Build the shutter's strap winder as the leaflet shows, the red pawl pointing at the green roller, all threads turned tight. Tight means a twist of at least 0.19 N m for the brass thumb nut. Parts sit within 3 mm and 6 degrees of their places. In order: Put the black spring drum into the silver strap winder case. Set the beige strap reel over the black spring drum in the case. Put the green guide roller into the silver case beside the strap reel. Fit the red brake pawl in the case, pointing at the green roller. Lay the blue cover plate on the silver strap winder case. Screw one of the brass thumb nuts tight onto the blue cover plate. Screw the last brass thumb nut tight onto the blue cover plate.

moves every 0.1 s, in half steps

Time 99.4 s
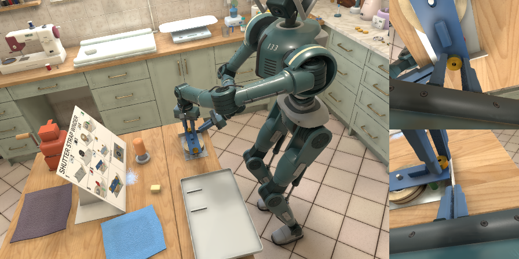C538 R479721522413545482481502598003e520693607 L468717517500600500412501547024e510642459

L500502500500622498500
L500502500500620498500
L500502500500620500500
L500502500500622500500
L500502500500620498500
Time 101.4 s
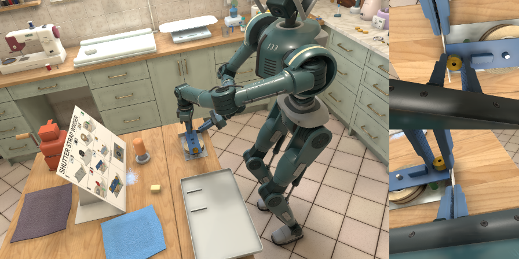C538 R479721522413545482481502598003e520693607 L469718517501600500475500403024e510642459

L500500498500612498500
L500500500500570498500
hold
L500500500500504500500
hold
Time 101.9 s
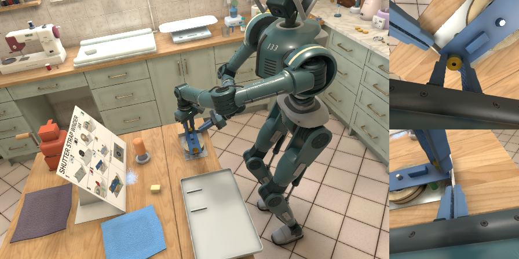C538 R479721522413545482481502598003e520693607 L469718517501600500429501430024e510642459

L500500500500500500510
L500500500500500500506
hold
hold
L500500500500492500500
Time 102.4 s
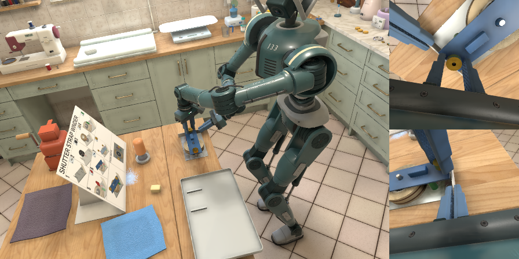C538 R479721522413545482481502598003e520693607 L469718517501600500429501429030e510642459

L500500500500450500500
L500500500500406500500e500494500
L500500500500384500500
L500500500498378502500
L500500500498380500500
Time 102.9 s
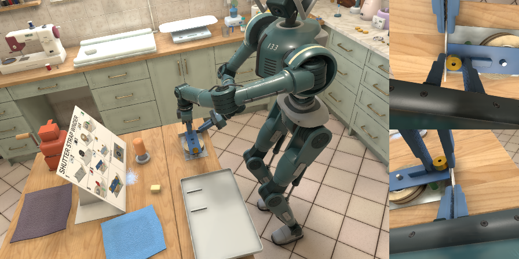C538 R479721522413545482481502598003e520692607 L469718517501600499512499401030e510641459

L500500500500382500500
L500500500500378502500
L500500500500378502500
L500498500500378500500
L500500500500380500500
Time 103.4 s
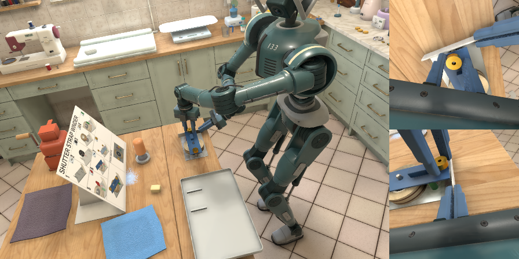C538 R479721522413545482481502598003e520692607 L469717517501600500595499469030e510642459

L500500502500382500500
L500500502500380502500
L500498500500378502500e498492500
L500500500500380500500
L500498500500380500500
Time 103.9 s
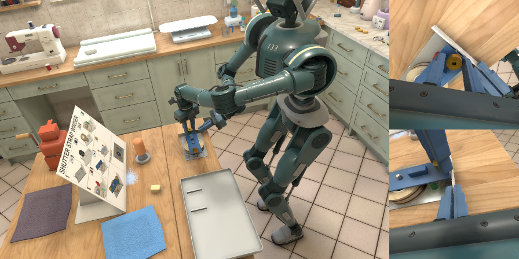C538 R479721522413545482481502598003e520693607 L468717517501600500570499571030e510641459

L500500500500378500500
L500500500500380500500
L500500500498378500500
L500500500498378500500
L500500500500378502500
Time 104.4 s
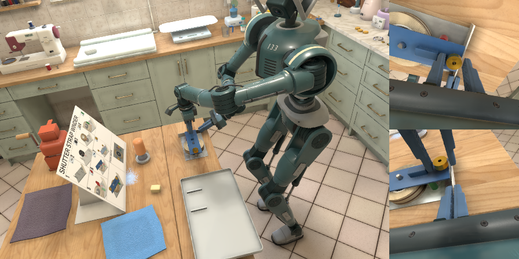C538 R479721522413545482481502598003e520693607 L469717517501600500466501594030e510642459

L500500500500380502500
L500498500500388500484
L500500502500430500500
L500500500500472500500
hold
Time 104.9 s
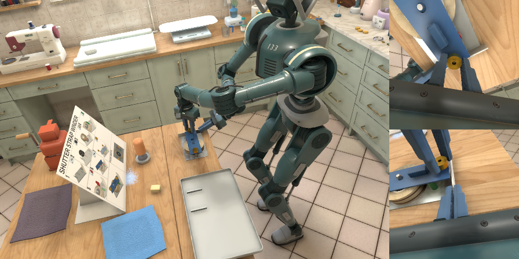C538 R479721522413545482481502598003e520693607 L468717517501600500415501553024e510642459

L500500500500508500500
L500500500500550500500
L500500500500596500500
L500500500500618500500
L500500500500620498500
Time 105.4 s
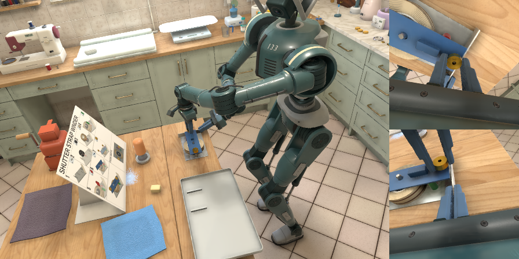C538 R479721522413545482481502598003e520693607 L469717517501600500469500595024e510642459

L500500500500620498500
L500500500500622500500
L500500500500620500500
L500502500500622500500
L500502500500622500500
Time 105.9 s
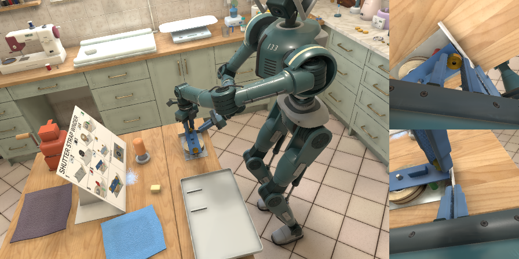C538 R479721522413545482481502598003e520693607 L469717517501600500573500569024e510642459

L500502500500622498500
L500502502500620498500
L500502502500622500500
L500502502502620500500
L500502500502620498500
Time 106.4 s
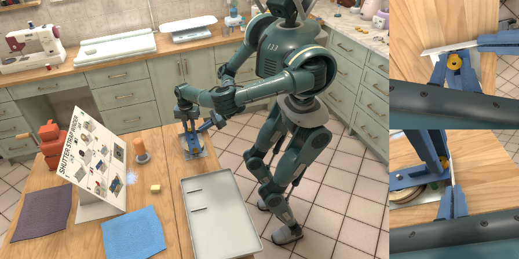C538 R479721522413545482481502598003e520693607 L468717517501600500594499465023e510642459

L500502500500620498500
L500502500500622500500
L500502500500622500500
L500502500500620498500
L500502500500622498500
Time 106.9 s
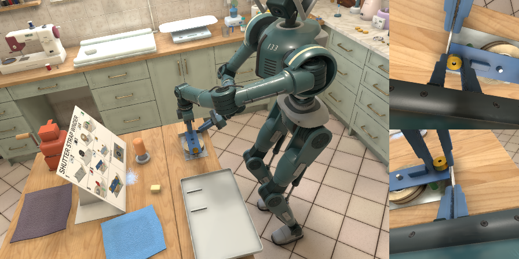C538 R479721522413545482481502598003e520693607 L469717517501600500508500400023e510642459

L500502500500620500500
L500502500500620500500
L500502500500614500500
L500502500500572500500
hold
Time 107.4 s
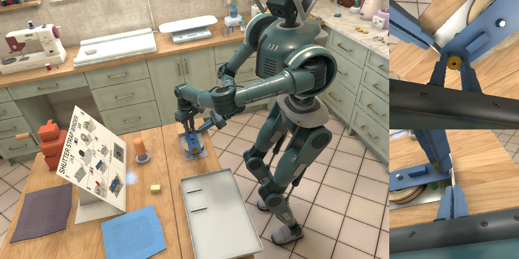C538 R479721522413545482481502598003e520693607 L469717517501600500429500430023e510642459

L500502502500504500500
hold
L500502502500500500510
L500502502500500500507
L500500500
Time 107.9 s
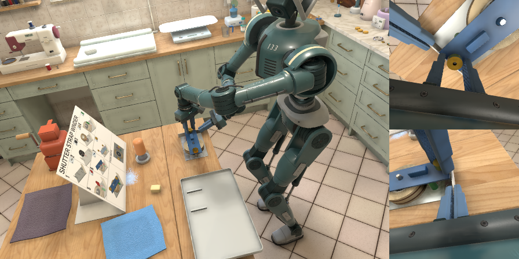C538 R479721522413545482481502598003e520693607 L469718518501600500428500430030e510642459

Le498492502
L500498500500490500500
L498500500500450500500
L500502500500406500500
L500500500500382500500
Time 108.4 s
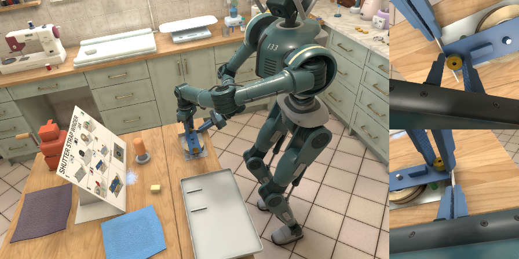C538 R479721522413545482481502598003e520692607 L469717517501600500468500405030e510641459

L500500500500378500500
L500500500500380500500
L500500500500378500500
L500500500500378500500
L498500500498380500500
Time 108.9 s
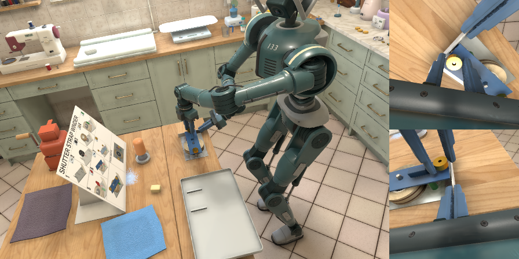C538 R479721522413545482481502598003e520692607 L469717517501600500572499430030e510642459

L498500500498380500500
L500500502500380502500
L502500500500378502500
L502500500500380500500e498494502
L500500500500378500500
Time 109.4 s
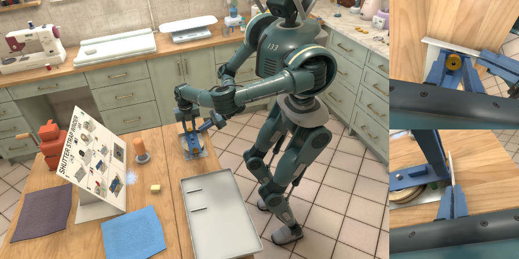C538 R479721522413545482481502598003e520692607 L469717517501600500594499534030e510642459

L498500500500378502500
L500500500500380502500
L500500500500380500500
L500500500500380500500
L500500500500380500500
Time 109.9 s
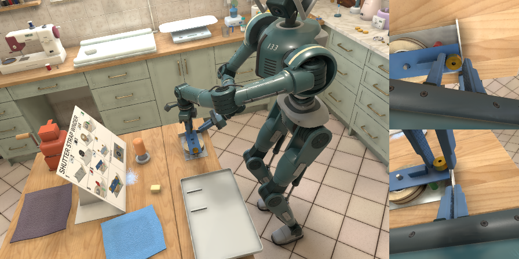C538 R479721522413545482481502598003e520692607 L468717518501600500510500600030e510642459

L500500500500378500500
L500500500498380500500
L500500502498380500500
L500500502500388500484
L500500500500428500500
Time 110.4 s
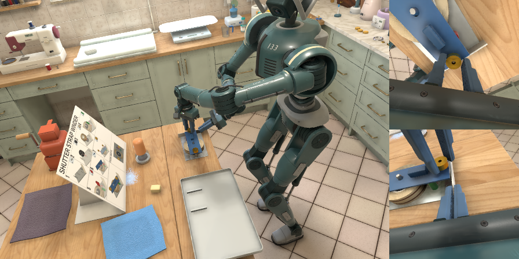C538 R479721522413545482481502598003e520692607 L468717517501600500418501558024e510642459

L500500500500474500500
hold
L500500502500508500500
L500500502500550500500
L500500502500596500500
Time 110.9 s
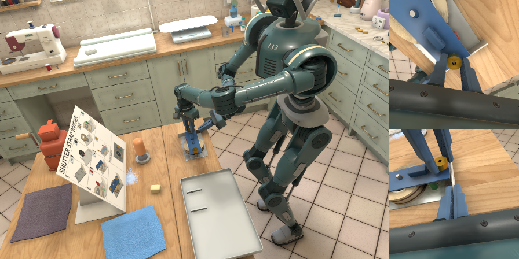C538 R479721522413545482481502598003e520692607 L468717517501600499431501572024e510642459

L500500502502618500500
L500500502502622500500
L500500502500624500500
L498500502500622500500
L498500502500620498500
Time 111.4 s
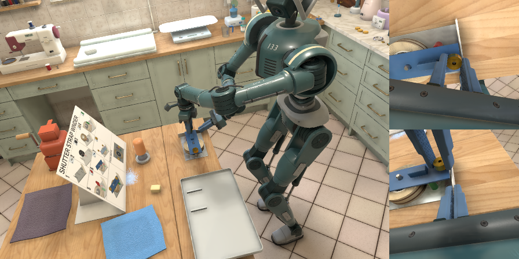C538 R479721522413545482481502598003e520692607 L468717517501600499535500594023e510642459

L500500502500622498500
L500500502502620500500
L500500502502620500500
L500500502502622498500
L500500502502620498500
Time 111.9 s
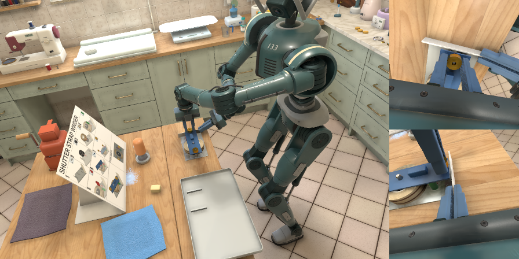C538 R479721522413545482481502598003e520692607 L468717517501600499600499508023e510642459

L500500502500622498500
L500500502500620498500
L500500502500620498500
L500500502502620498500
L500500502502620498500
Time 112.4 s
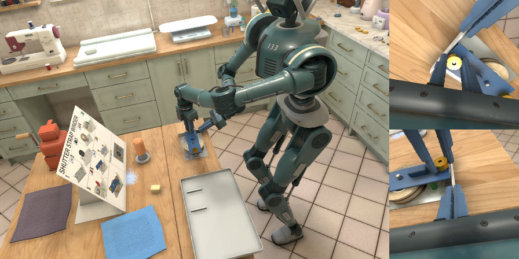C538 R479721522413545482481502598003e520692607 L468717517501600500551499414023e510642459

L500500502500620500500
L500500502500620500500
L500500502500622498500
L500500502500622498500
L500500502500614500500
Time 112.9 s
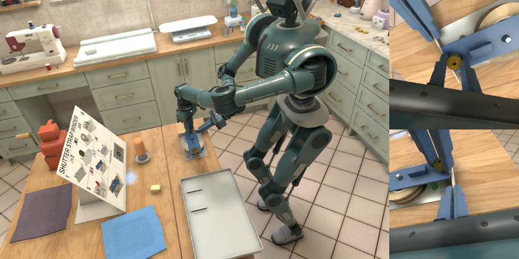C538 R479721522413545482481502598003e520692607 L468718517501600499445500417023e510642459

L500500502502572500500
L500500502502526500500
hold
hold
L500500502500498500510
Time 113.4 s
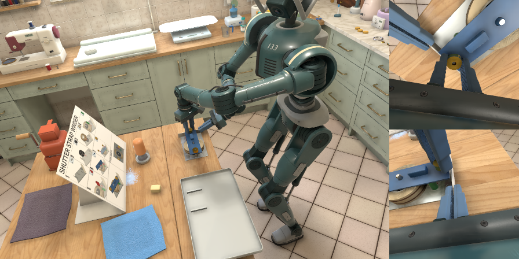C538 R479721522413545482481502598003e520692607 L468718517501600499428500430023e510642459

L500500502500498500507
hold
hold
L500502498500492500500
L500502498500450500500e500494500
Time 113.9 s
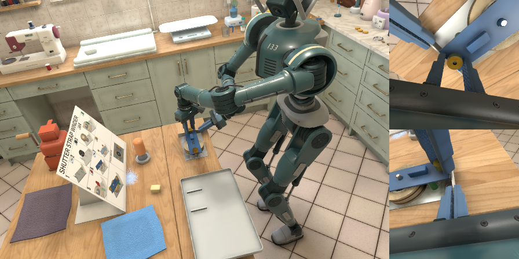C538 R479721522413545482481502598003e520692607 L468718518501600499433500425030e510642460

L500500500500406500500
L500498500500384500500
L500500500500380500500
L500500500500380502500
L500500500500380502500
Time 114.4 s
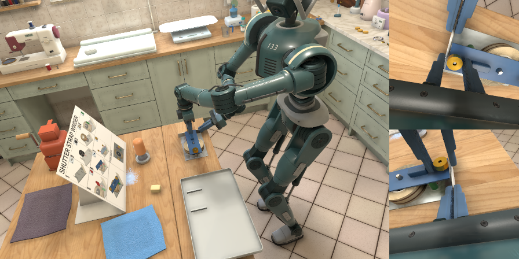C538 R479721522413545482481502598003e520692607 L468718518501600500534499406030e510642460

L500500500500378500500
L500500500500378500500
L500500500500380500500
L500500500500378500500
L500500500500378500500
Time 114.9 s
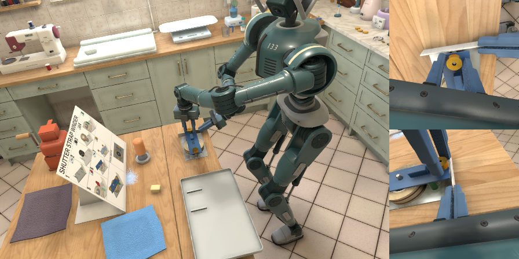C538 R479721522413545482481502598003e520692607 L468718518501600500600499490030e510642459

L500500500500378502500e496494504
L500500500498380502500
L500500500500380500500
L500500500500380500500
L500500498500380500500
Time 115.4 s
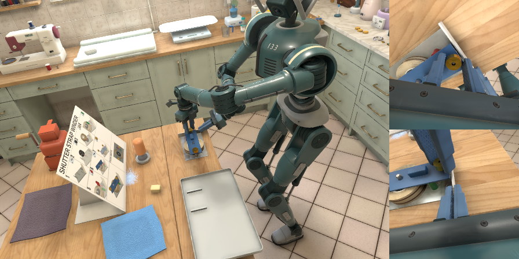C538 R479721522413545482481502598003e520692607 L468718518501600500553500585030e510642460

L500500500500380500500
L500500500500378500500
L500500500498378502500
L500500500498378500500
L500500500500380500500
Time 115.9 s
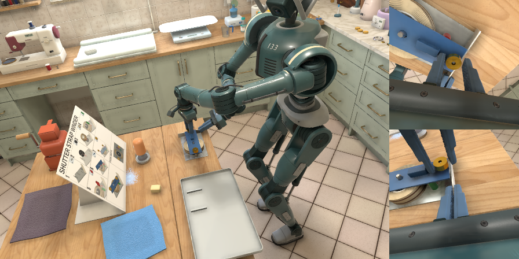C538 R479721522413545482481502598003e520692607 L468718518501600499456501590030e510642459

L500500500500386500484
L500500500500428500500
L500500500500474500500
L500500502
L500500502500508500500
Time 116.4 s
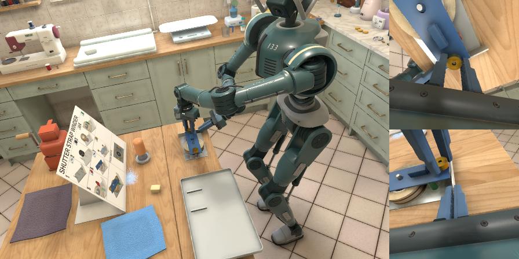C538 R479721522413545482481502598003e520692607 L468718517501600500416501554024e510642459

L500500502500550500500
L500500502500596500500
L500500502500620500500
L500500502502620500500
L500500502502622498500
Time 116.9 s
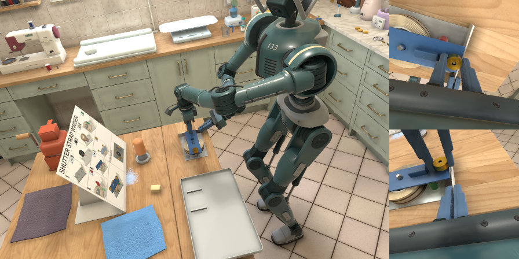C538 R479721522413545482481502598003e520692607 L468718517501600500491501600024e510642459

L500500502500624498500
L500500502500620500500
L500500502502620500500
L500500502502622500500
L500500502502620500500
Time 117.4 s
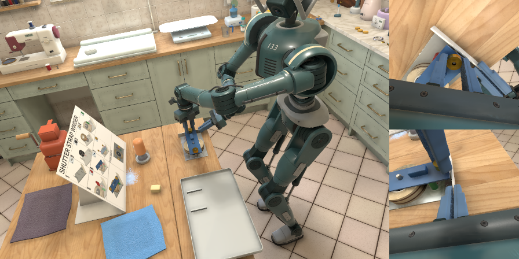C538 R479721522413545482481502598003e520692607 L468718517501600499586500551024e510642459

L500500502502622498500
L500500502500620498500
L500500502500620498500
L500502502502622498500
L500502502502622498500
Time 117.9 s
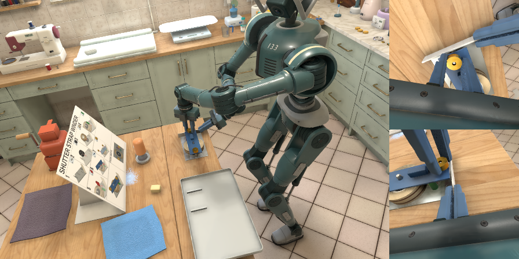C538 R479721522413545482481502598003e520692607 L468718517501600499589499455024e510642459

L500502502502622498500
L500502502500620500500
L500502502500622500500
L500502502500622498500
L500502502500620498500
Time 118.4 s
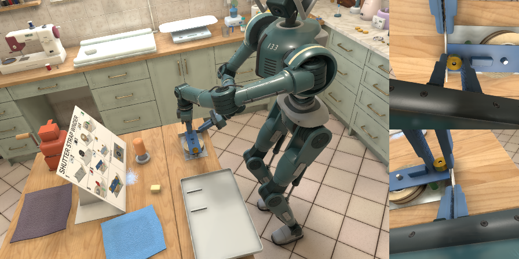C538 R479721522413545482481502598003e520692607 L468718517501600499486499401024e510642459

L500502502500622498500
L500502502502612500500
L500502502502570500500
L500502502502528500500
hold
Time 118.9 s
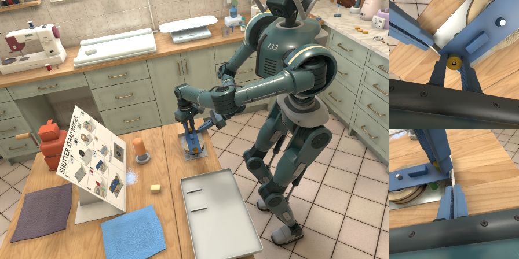C538 R479721522413545482481502598003e520692607 L468718517500600499428500430024e510642459

hold
L500502502500498500510
L500502502500498500507
hold
hold
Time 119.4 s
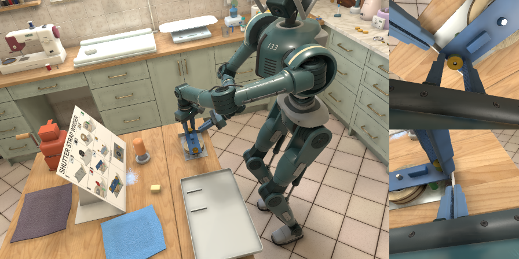C538 R479721522413545482481502598003e520692607 L468718518500600499429500430031e510642460

L500500498500492500500
L500500500500452500500
L500500500500408500500e500494500
L500500500500384500500
L500498500500382500500
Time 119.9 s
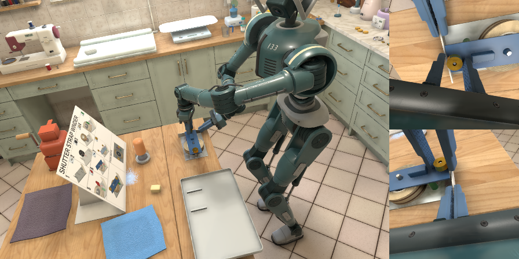C538 R479721522413545482481502598003e520692607 L468718518501600499489500401031e510642460

L500498500500380500500
L500500500500380502500
L500500500500380502500
L500500500500382500500
L500500498500382500500
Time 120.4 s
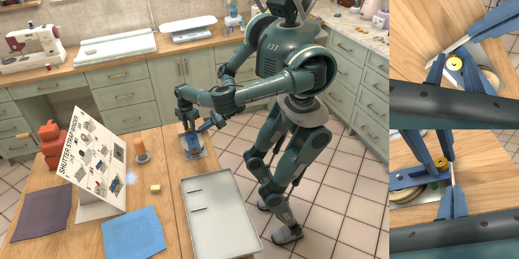C538 R479721522413545482481502598003e520692607 L468718518501600500584499446031e510642459

L500500500500382500500
L500500500500380500500
L500500500500380500500
L500500500500380502500e496494504
L500500500498380502500
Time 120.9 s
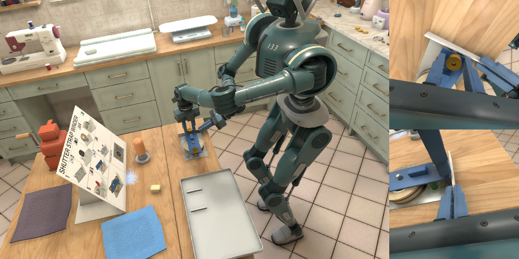C538 R479721522413545482481502598003e520692607 L468718518501600500586500551031e510642459

L500500500500382500500
L500500500500380500500
L500500500500380500500
L500500500500380500500
L500500498498380500500
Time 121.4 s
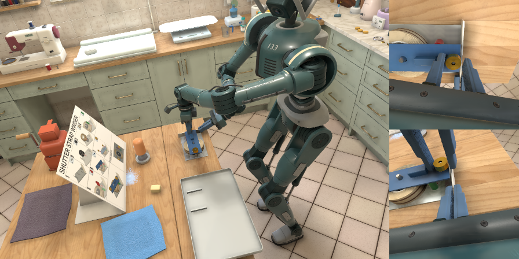C538 R479721522413545482481502598003e520692607 L468718518501600500493500600031e510642459

L500500500498380500500
L500500502500382502500
L500500500500380502500
L500500500500382500500
L500500500500380500500
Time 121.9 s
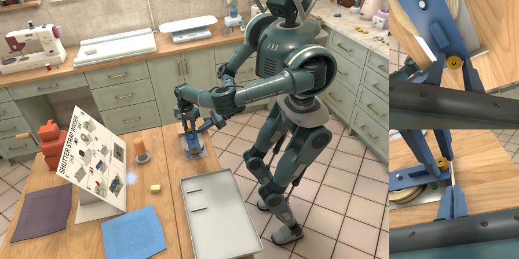C538 R479721522413545482481502598003e520692607 L468718518501600500408501538031e510642459

L500500500500380500500
L500500500500390500484
L500500500500430500500
hold
L500500500500496500500
